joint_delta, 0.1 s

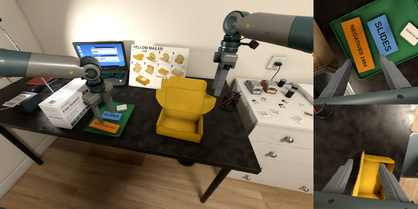R joints 109 21 -104 69 -65 95 -42, 691 -140 220, -13 1 -99, -99 3 13, 60. L joints 117 58 -123 116 -86 75 -51, 545 360 91, 6 4 -100, 96 -27 4, 65. Torso joints 564. Base. Head 12 40. Camera 140 20 559, 75 16 -65, 21 -98 0

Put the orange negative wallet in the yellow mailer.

R498495498489499500507500 L495531492458535506513500 B500500500 E500500
